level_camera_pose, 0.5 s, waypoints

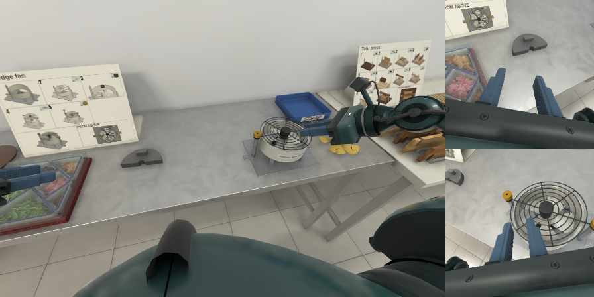R 239 315 376, -59 61 53, 67 1 74, 21. L -418 325 232, 30 62 73, 93 0 -38, 44. Base. Camera 510, 0 72 69, 100 0 0
R560579344441561553567501574021 L395581308530562573593500462044 B500500500

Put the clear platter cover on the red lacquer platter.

L397580308530562573592500462044
